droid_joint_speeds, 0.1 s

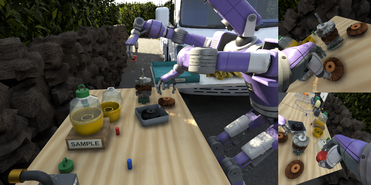R joints -41 137 96 43 114 -86 -50, 646 -324 258, 0 0 -100, 60 80 0, 37, tips 16 19 124, 25 71 126, 7 71 125, -10 43 56. L joints 130 9 -99 113 57 -89 105, 464 -90 83, 0 0 -100, -100 3 0, 60, tips 15 -9 124, 24 -85 125, 6 -84 125, -10 -40 66. Torso joints 310. Base. Camera 651 820 466, -3 -92 -38, -100 5 -5

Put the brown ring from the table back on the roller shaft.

[0.00, -0.01, 0.00, 0.02, 0.00, 0.00, 0.01, 0.77, 0.000, 0.000, 0.000, 0.000, 0.000, 0.000, 0.000, 0.000, 0.000, 0.000, 0.000, 0.000, -0.17, -0.02, -0.13, -0.03, -0.21, 0.06, 0.07, 0.43, 0.000, -0.040, 0.000, 0.000, 0.000, 0.000, 0.000, 0.018, 0.000, 0.000, 0.000, 0.000, 0.000, 0.000, 0.000, 0.00]
